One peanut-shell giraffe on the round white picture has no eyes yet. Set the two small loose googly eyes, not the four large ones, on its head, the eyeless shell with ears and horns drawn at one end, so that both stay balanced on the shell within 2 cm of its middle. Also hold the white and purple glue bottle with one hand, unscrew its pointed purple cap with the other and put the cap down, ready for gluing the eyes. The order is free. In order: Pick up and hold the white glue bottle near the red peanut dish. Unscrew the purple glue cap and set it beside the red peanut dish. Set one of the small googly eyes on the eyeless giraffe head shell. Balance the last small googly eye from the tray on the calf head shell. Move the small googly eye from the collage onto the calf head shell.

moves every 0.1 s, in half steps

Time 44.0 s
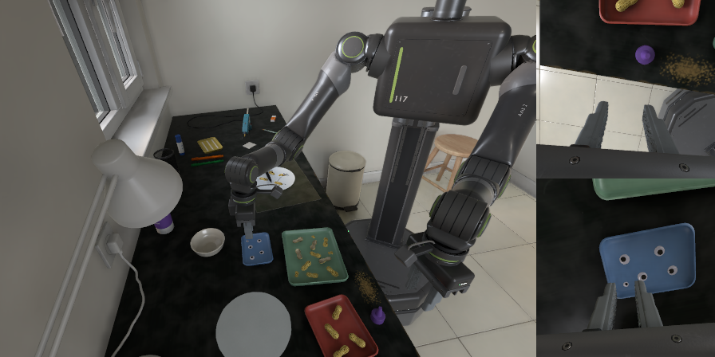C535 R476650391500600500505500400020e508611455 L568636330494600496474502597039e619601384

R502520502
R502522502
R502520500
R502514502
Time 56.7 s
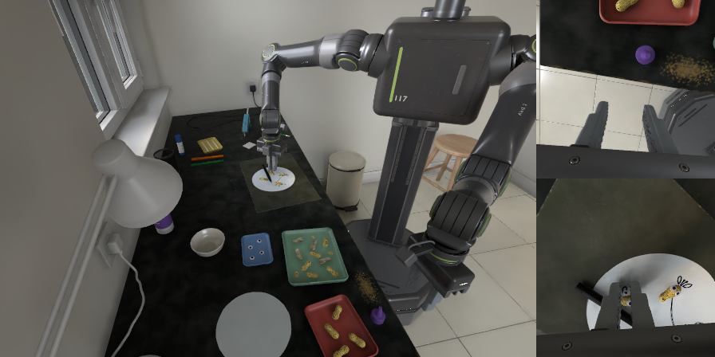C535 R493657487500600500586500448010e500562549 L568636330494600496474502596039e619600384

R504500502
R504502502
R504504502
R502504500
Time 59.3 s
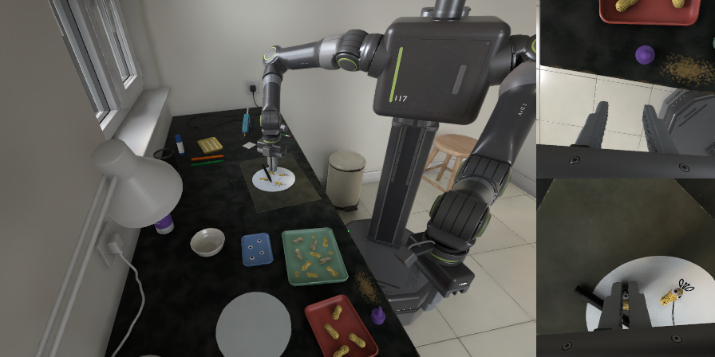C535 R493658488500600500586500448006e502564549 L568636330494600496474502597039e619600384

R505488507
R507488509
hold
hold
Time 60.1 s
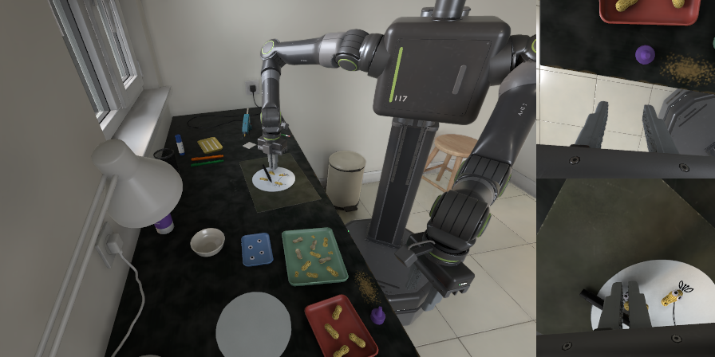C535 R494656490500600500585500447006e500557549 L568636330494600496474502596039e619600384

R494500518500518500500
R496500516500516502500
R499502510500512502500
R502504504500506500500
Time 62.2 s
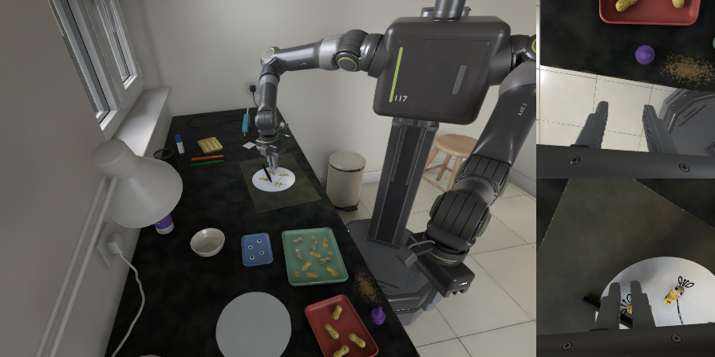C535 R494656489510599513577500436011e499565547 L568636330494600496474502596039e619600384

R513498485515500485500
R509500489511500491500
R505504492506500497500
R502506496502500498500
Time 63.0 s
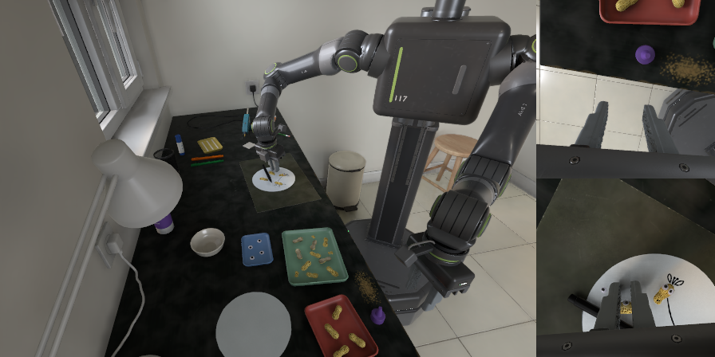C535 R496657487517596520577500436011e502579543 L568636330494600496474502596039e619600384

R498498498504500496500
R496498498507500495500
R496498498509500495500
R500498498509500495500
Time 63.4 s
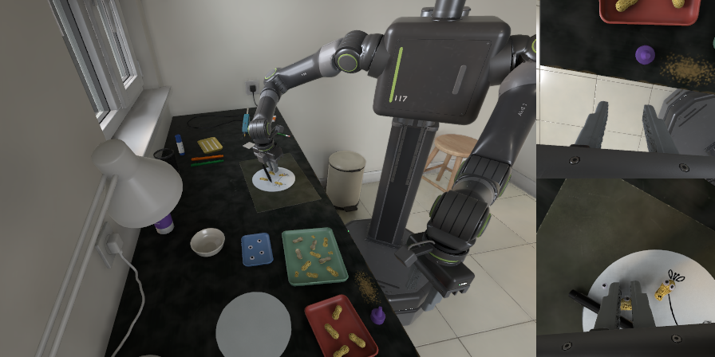C535 R495657486521594525577500436011e502583540 L568636330494600496474502596039e619600384

R500498498507500495500
hold
hold
hold
R502498500500500500496
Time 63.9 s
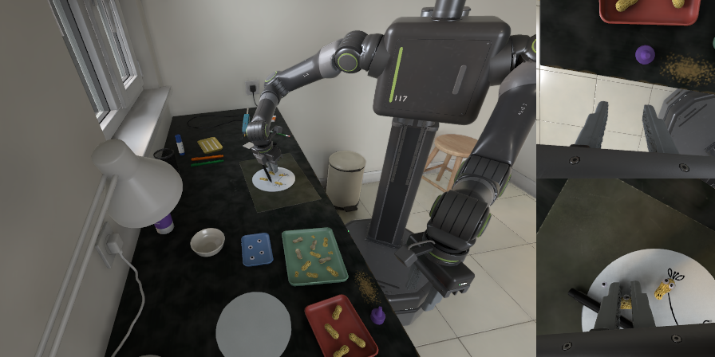C535 R494657486523593527577500436011e502586539 L568636330494600496474502597039e619600384

hold
hold
hold
hold
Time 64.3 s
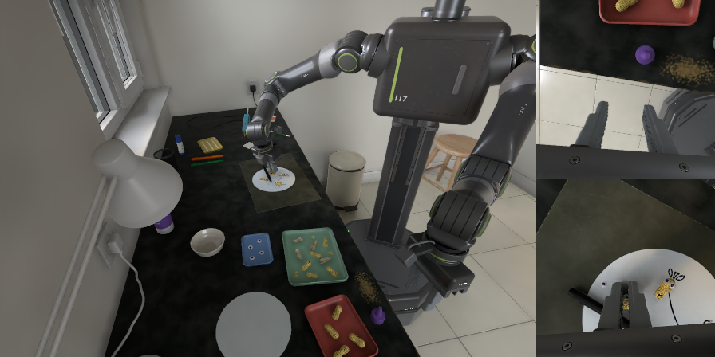C535 R494657486523593527577500436006e502586539 L568636330494600496474502597039e619600384

hold
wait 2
R505498507504500498500
R509498511507500495500
R511496511509500493500
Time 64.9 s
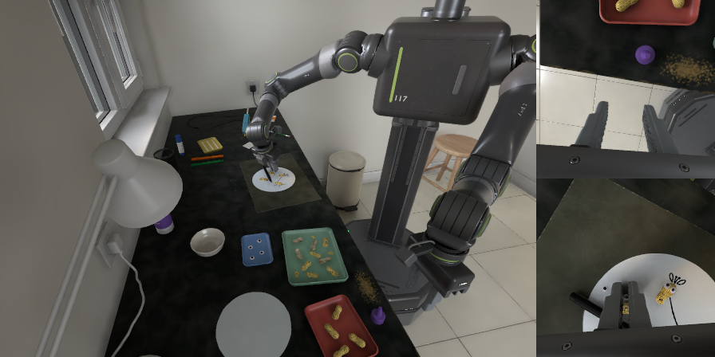C535 R495657487525592530577500436006e502587538 L568636330494600496474502597039e619600384

R511496511509500493500
hold
R504498504
hold
hold
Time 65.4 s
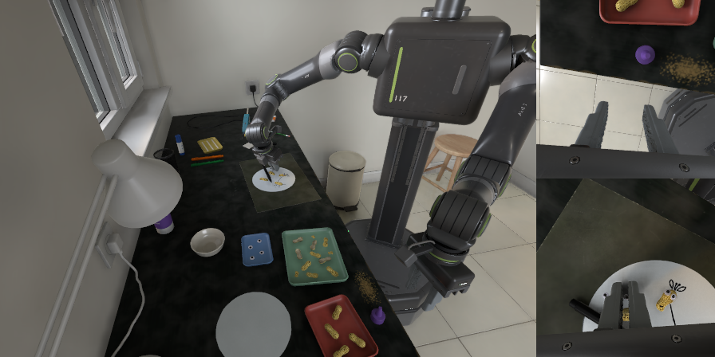C535 R496656488528590533577500436006e503588538 L568636330494600496474502596039e619600384

R502498500500500500506
hold
hold
hold
hold
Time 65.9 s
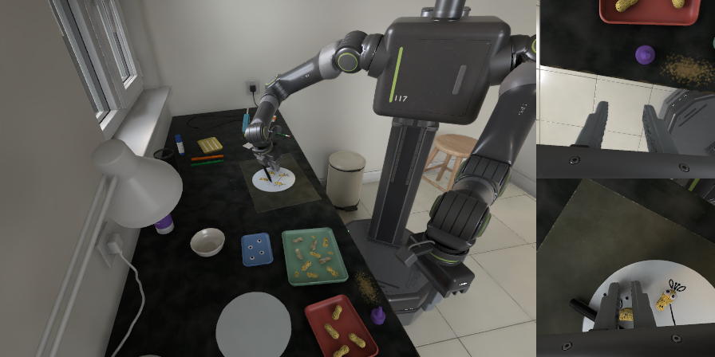C535 R496656488528590533577500436012e503589537 L568636330494600496474502596039e619600384

R502498502498500504500
R502500502491500507500
R502500502485500513500
R502500500480500518500
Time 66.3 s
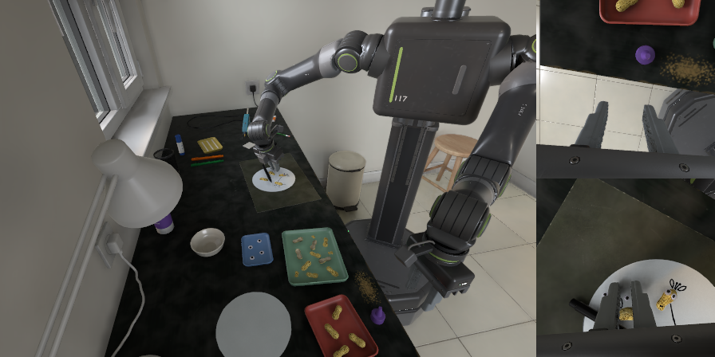C535 R496657488523593528577500436012e502584541 L568636330494600496474502597039e619600384

R502500500476500522500
R502498500474500522500
R502498500474500520500
R500498500476500518500
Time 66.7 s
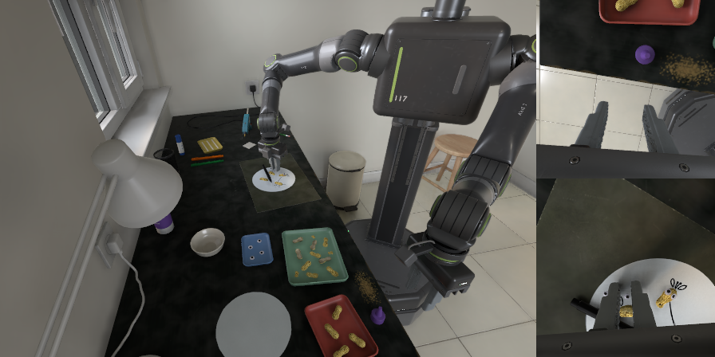C535 R496657488509599512577500436012e502570548 L568636330494600496474502597039e619600384

R500498500483500514500
R502498498489500509500
R502498500493500505500
hold
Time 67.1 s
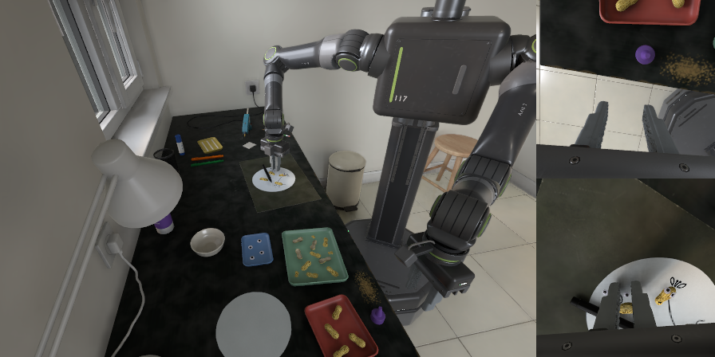C535 R496657488500600500577500436012e502564550 L568636330494600496474502596039e619600384

hold
hold
R504500500500502500500
hold
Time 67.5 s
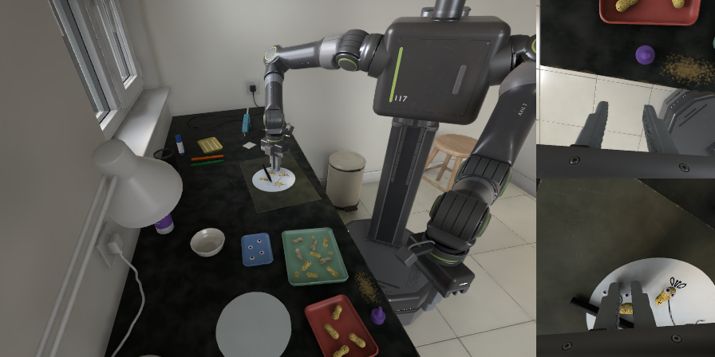C535 R496657488500600500576500435012e503564550 L568636330494600496474502596039e619600384

R502502500
R502502500
hold
hold
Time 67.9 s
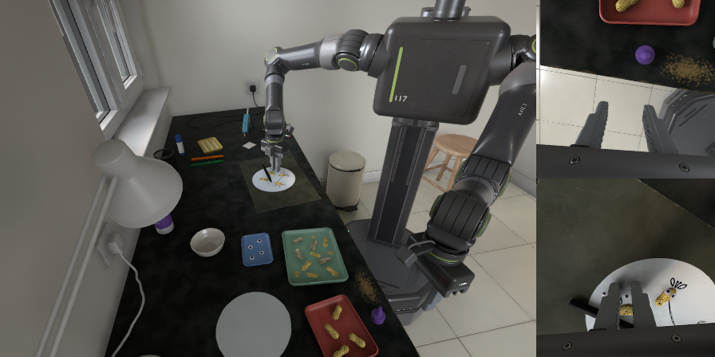C535 R496658488500600500576500435012e503565550 L568636330494600496474502596039e619600384

R502498500500500498495
hold
hold
hold
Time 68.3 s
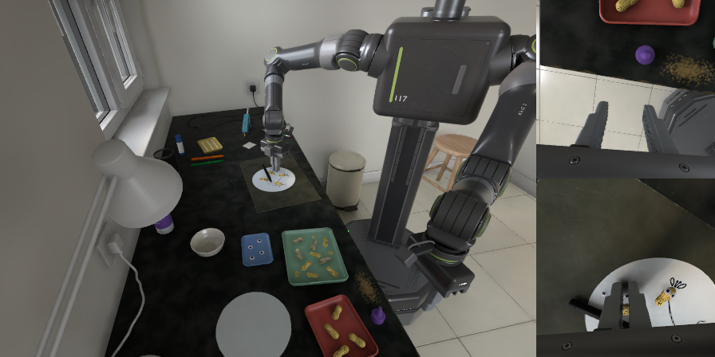C535 R496658488501600500576499435006e503565550 L568636330494600496474502597039e619600384

hold
hold
R502486500
R502476500500502502500
R504480500500512502500
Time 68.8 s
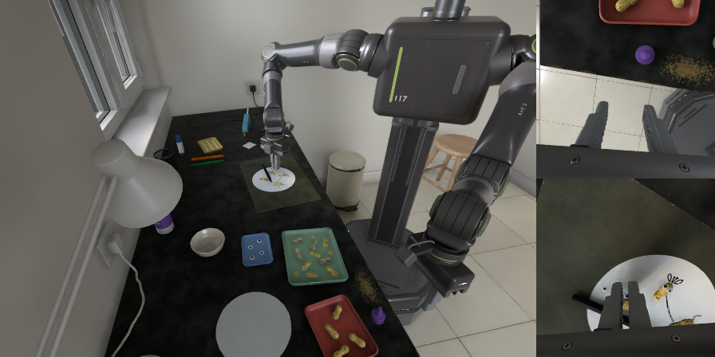C535 R496655487500600500575500434006e501561549 L568636330494600496474502597039e619600384

R504488498500520500500
R504494496500528500500
R505496494500534500500
R505496494500536500500
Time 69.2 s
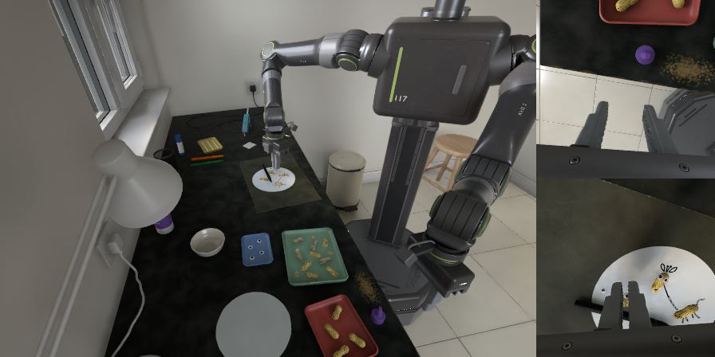C535 R497654486500600500561500421006e500560548 L568636330494600496474502596039e619600384

R505494494500538500500
R505494494500538500500
R505496494500536500500
R505496494500536500500
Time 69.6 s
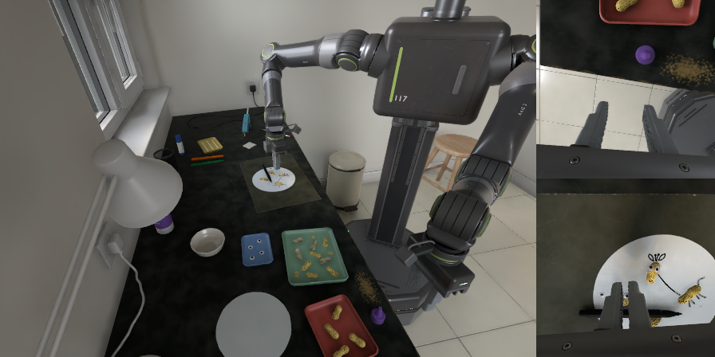C535 R497653485500600500533500405006e500561548 L568636330494600496474502597039e619600384

R503496494500536500500
R505496494500538500500
R505496494500538500500
R505494494500536500500
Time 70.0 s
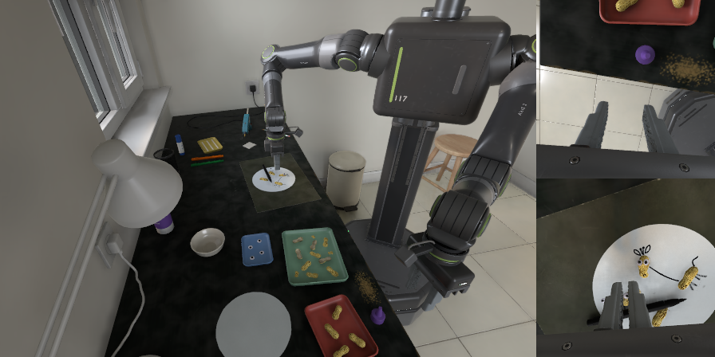C535 R498653483500600500508500400006e500563548 L568636330494600496474502596039e619600384

R505494494500536500500
R505496494500534502500
R504496496500532502500
R504496498500524500500
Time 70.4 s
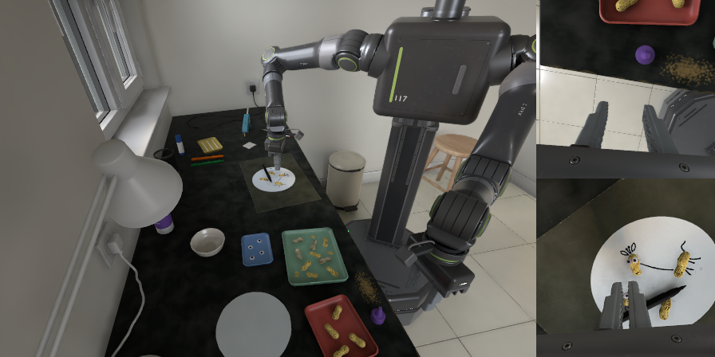C535 R498652482500600500479500402006e500564547 L568636330494600496474502596039e619600384

R502498498500514500500
R502498500500506500500
R502498500500502500500
hold
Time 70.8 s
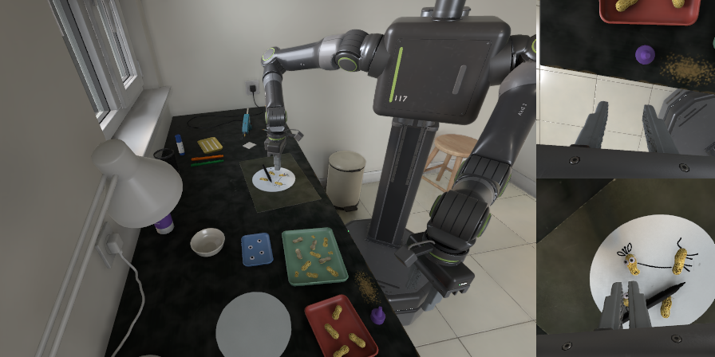C535 R498652482500600500474500403006e500565547 L568636330494600496474502596039e619600384

R502498502
hold
hold
R498498502496500504500
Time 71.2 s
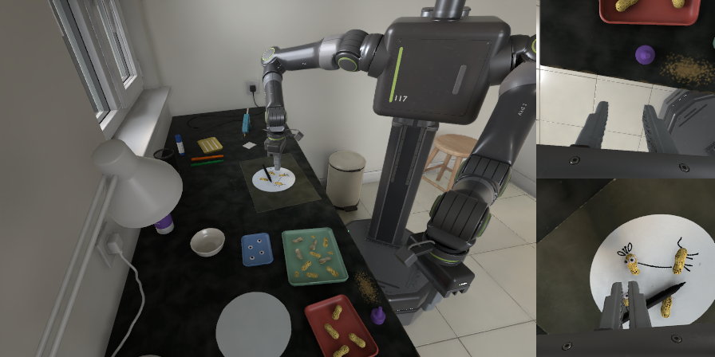C535 R498652482500600500474500403006e500565547 L568636330494600496474502597039e619600384

R492498503491500509500
R487500505487500515500
R483500504482500516500
R485502505483500514500
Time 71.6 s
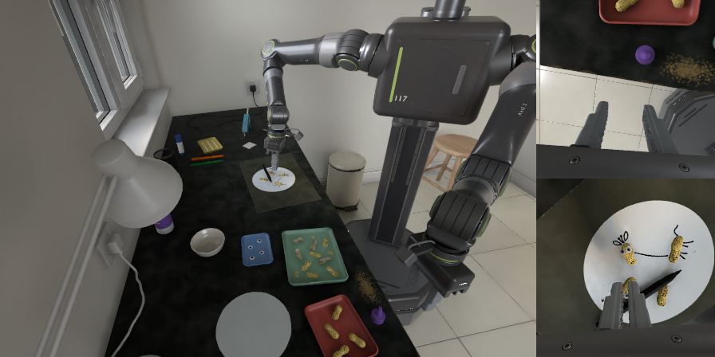C535 R495653482489599489475486404006e500558549 L568636330494600496474502597039e619600384

R490506503489500511500
R496510502493502505500
R500514502
R502510502500500502500
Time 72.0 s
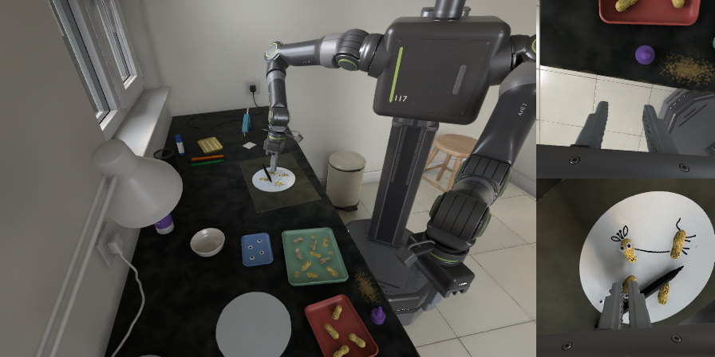C535 R493656483486598485475481405006e504561552 L568636330494600496474502597039e619600384

hold
hold
hold
R502498500
R502500500
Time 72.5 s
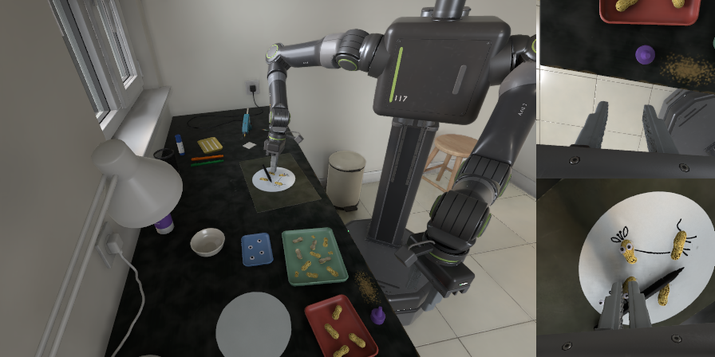C535 R493656482485598485475481405006e505562553 L568636330494600496474502596039e619600384

hold
R502500500
R502500500
hold
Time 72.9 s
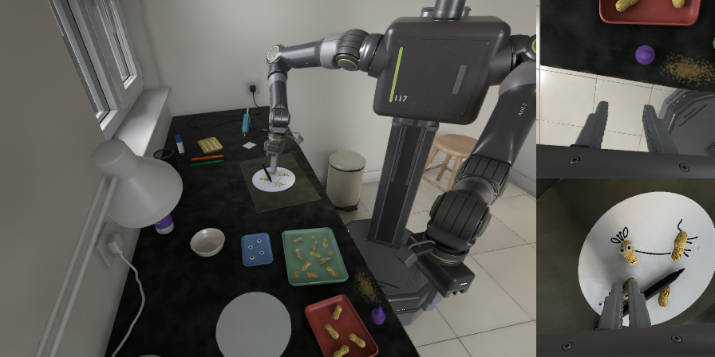C535 R493656482485598485475481405006e505564553 L568636330494600496474502596039e619600384

hold
hold
R502498500500500500505
hold
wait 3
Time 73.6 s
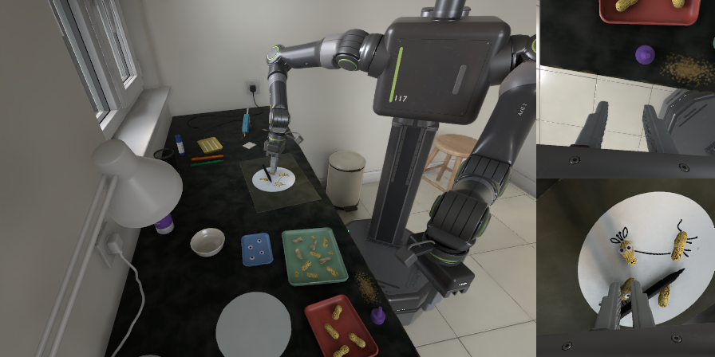C535 R493656482485598485475482405011e505564553 L568636330494600496474502597039e619600384

hold
R504492502
R504488502
R503486506502500498500
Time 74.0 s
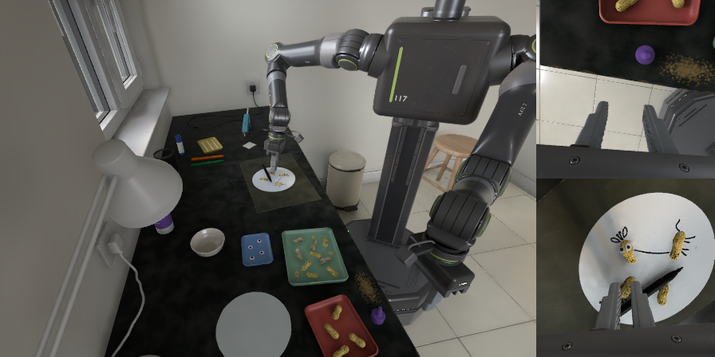C535 R494655482486598485475482405011e504562552 L568636330494600496474502597039e619600384

R501488512507500495500
R498492522511502489500
R499498528515504485500
R499500528515504485500
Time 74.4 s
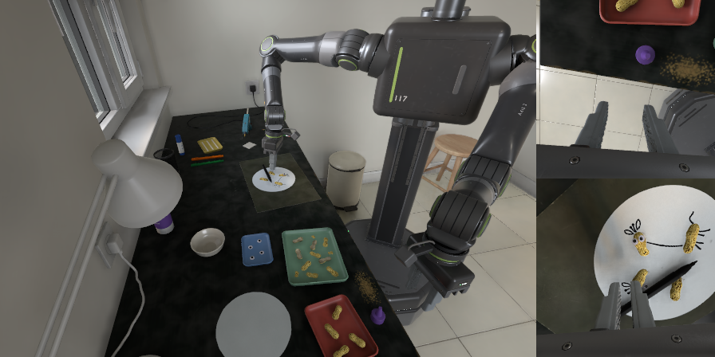C535 R493654487494600494472493404011e499554548 L568636330494600496474502596039e619600384

R500500524513502487500
R500504518509502491500
R501508510
R502510504
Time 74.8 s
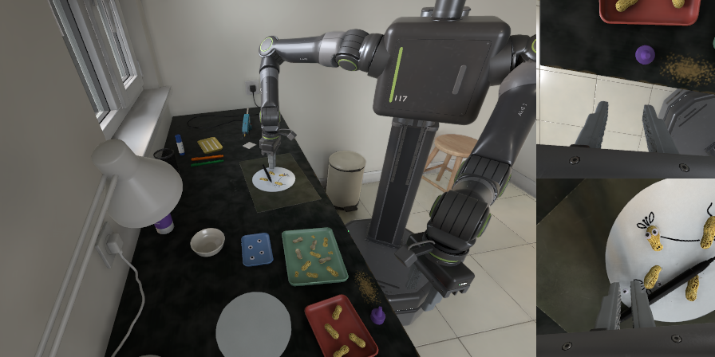C535 R493656490500600500471500404011e498555548 L568636330494600496474502597039e619600384

R504510500500500500500
R504506500
hold
hold
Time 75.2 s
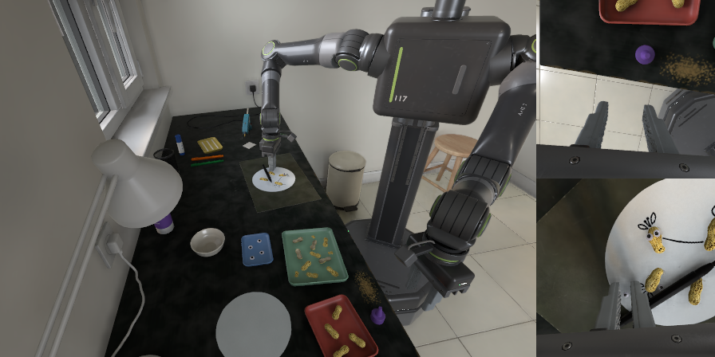C535 R493657490500600500471500404011e500559549 L568636330494600496474502597039e619600384

R500484500
R500472502500502500507
R500476502500508500500
R498484502500518500500
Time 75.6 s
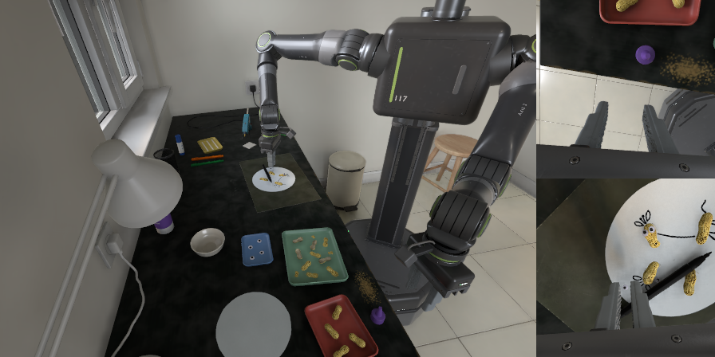C535 R492653490500600500466500406011e496550545 L568636329494600496474502596039e619600384

R496490504500526500500
R492496503500532500500
R492498503500536500500
R492496503500536500500
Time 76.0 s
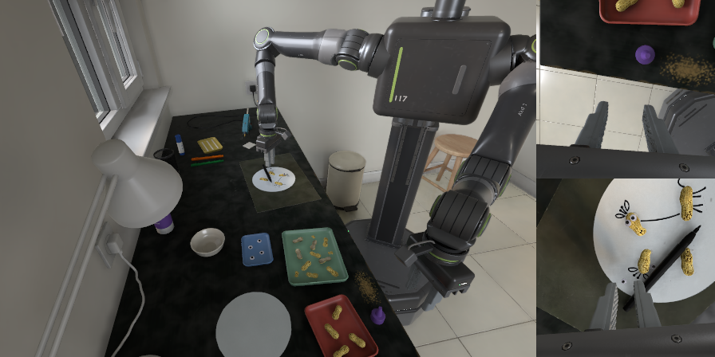C535 R490653491500600500444500417018e494546543 L568636330494600496474502596039e619600384

R492496503500536500500
R492496503500536500500
R491496505500536500500
R491496505500536500500
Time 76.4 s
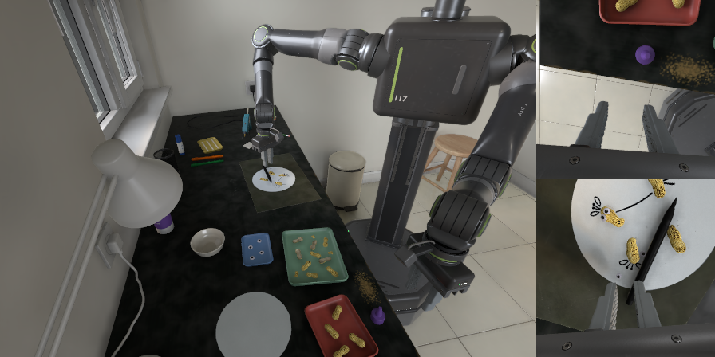C535 R488652491500600500423500436018e493544541 L568636330494600496474502597039e619600384

R492496503500536502500
R492496503500536502500
R492496503500534500500
R494498503500534500500
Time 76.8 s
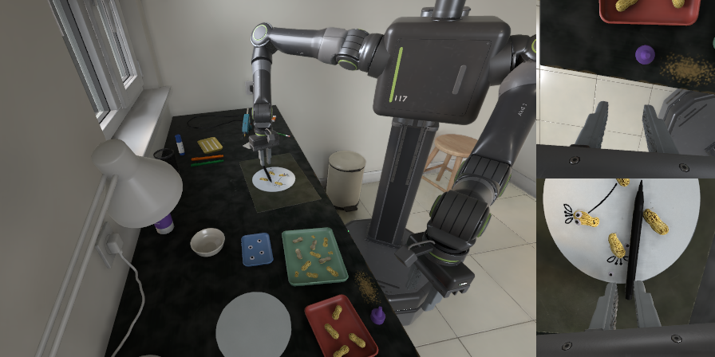C535 R485652491500600500409500459018e492542540 L568636330494600496474502597039e619600384

R496498504500530500500
R496498504500522500500
R498508502500512500500
R500518502
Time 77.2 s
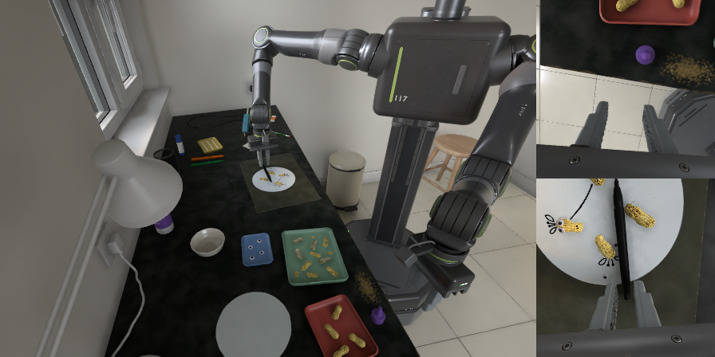C535 R484654492500600500404500473018e493545542 L568636329494600496474502597039e619600384

R502520502
R504518500
R504510500
R502502500
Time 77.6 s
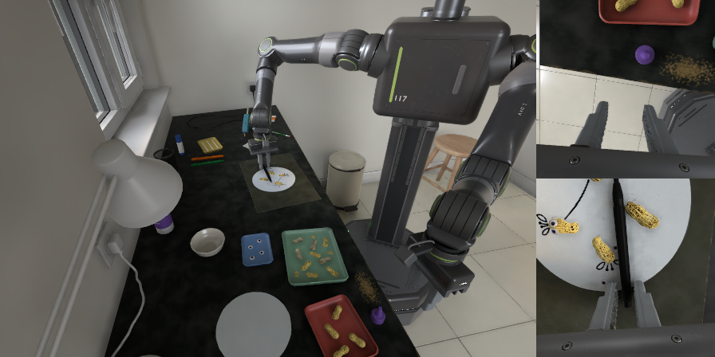C535 R484657492500600500404500473018e498555547 L568636330494600496474502597039e619600384

hold
R502498502500500500491
hold
hold
hold
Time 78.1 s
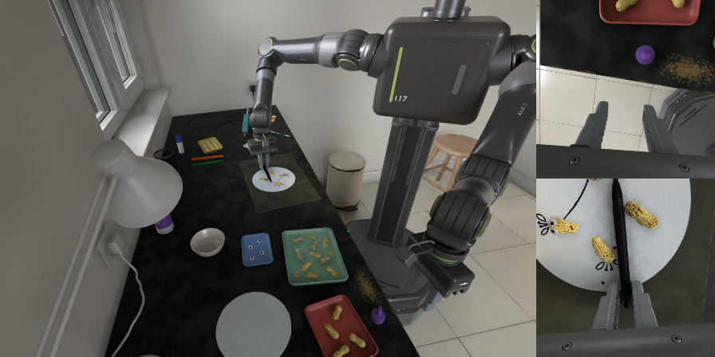C535 R484658492500600500404500473010e498556547 L568636330494600496474502596039e619600384

hold
R504498500500500502497
hold
hold
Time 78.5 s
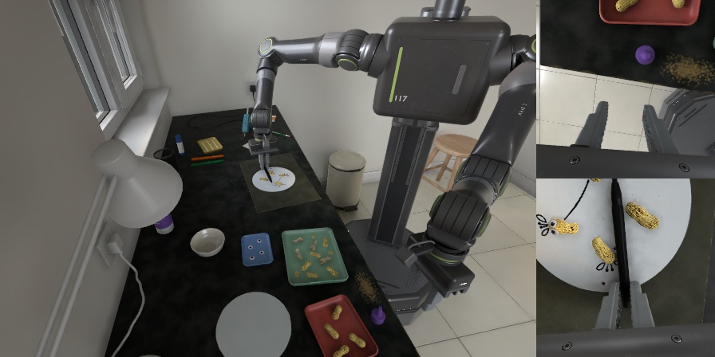C535 R485658492500600500404500473010e498556547 L568636330494600496474502596039e619600384

hold
R500486502
R500476502500502500500
R496476500500506500500
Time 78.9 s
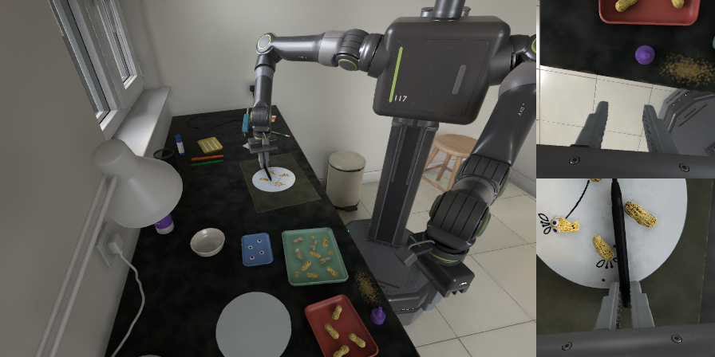C535 R484655492500600500404500473010e495550544 L568636330494600496474502597039e619600384

R490480501500512500500
R482488502500520500500
R476496502498526500500
R476500502498524500500
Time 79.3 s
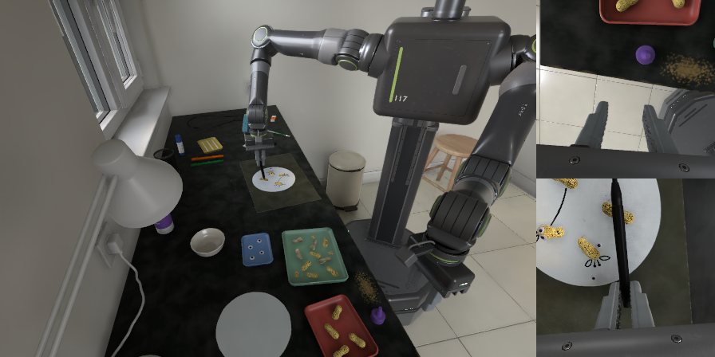C535 R480653492500600500401500487010e492544541 L568636329494600496474502596039e619600384

R482502500500518500500
R492510501500510500500
R500516502
R504516502
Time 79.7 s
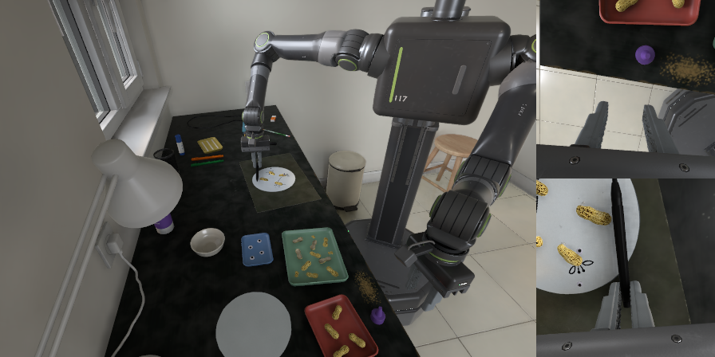C535 R477656492500600499400500496010e495551544 L568636330494600496474502597039e619600384

R502510500
R502504500
hold
hold
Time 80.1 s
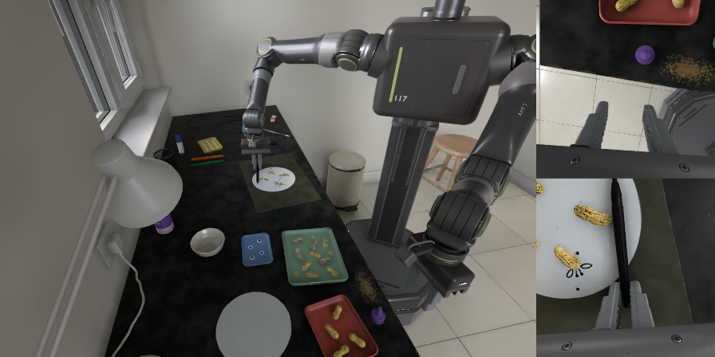C535 R477658492500600499400500496010e496555545 L568636330494600496474502597039e619600384

R502498502500502500506
hold
hold
hold
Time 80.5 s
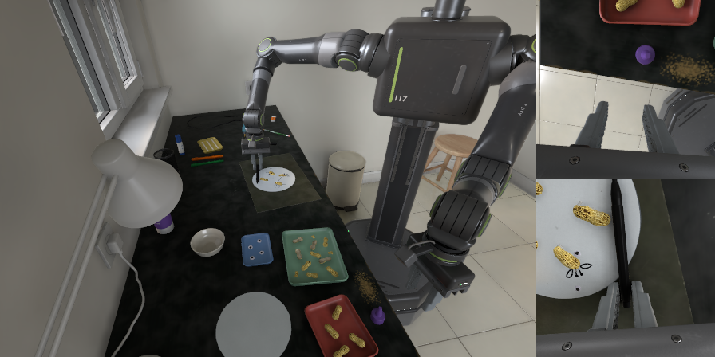C535 R477658492500600500400500497016e496555545 L568636330494600496474502596039e619600384

R502496500
R502486500
R502476502500500502495
R506476499500504500500
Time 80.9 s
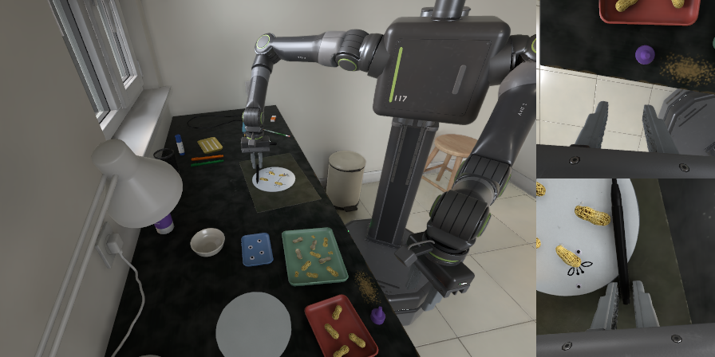C535 R477655492500600499400500497016e494550543 L568636330494600496474502597039e619600384

R511482493500510500500
R513488489500520500500
R515494485500530500500
R520498482500534500500
